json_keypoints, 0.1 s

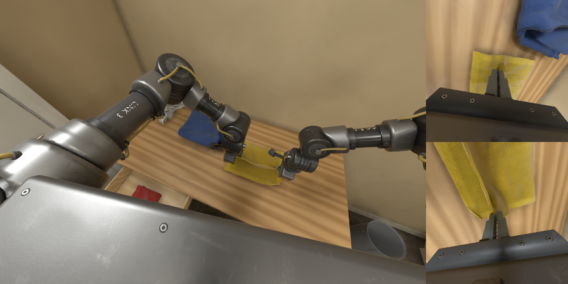R 453 -245 899, 27 -5 -96, 95 -17 28, 5. L 476 -8 900, 27 -5 -96, 95 -17 28, 3. Base. Head 12 56. Camera 120 15 1533, 55 12 -83, 21 -98 0
{"right": {"points": [419.9, -238.9, 1014.0, 441.0, -242.6, 895.3, 464.1, -246.8, 902.1]}, "left": {"points": [443.3, -1.8, 1014.9, 486.6, -9.5, 902.7, 465.3, -5.8, 896.5]}, "base": [0.0, 0.0, 0.000], "head": [0.209, 0.979]}

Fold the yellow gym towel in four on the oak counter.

{"right": {"points": [410.8, -237.7, 991.3, 431.2, -241.3, 872.7, 450.2, -244.7, 877.7]}, "left": {"points": [433.8, 0.1, 992.8, 472.8, -7.1, 879.1, 453.5, -3.7, 874.0]}, "head": [0.211, 0.976]}
